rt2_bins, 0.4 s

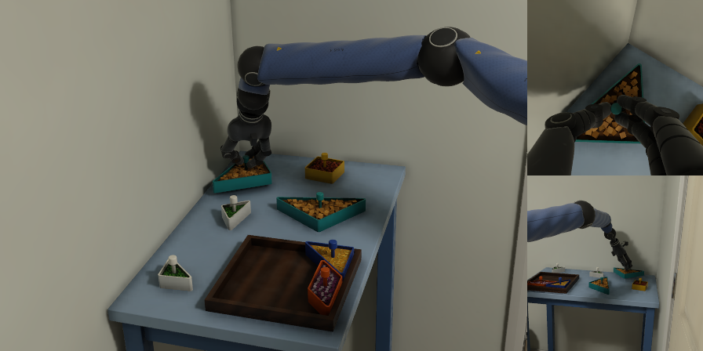R 1084 -672 75, 30 -41 -86, -80 -60 0, 6, tips 0 -17 175, 15 12 177, -15 10 177. Base. Camera 314 1020 931, 35 -83 -44, -93 -37 -4

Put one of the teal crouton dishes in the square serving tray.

0 101 174 168 130 130 170 255 128 130 127 128 126 127 128 126 127 128 128 128
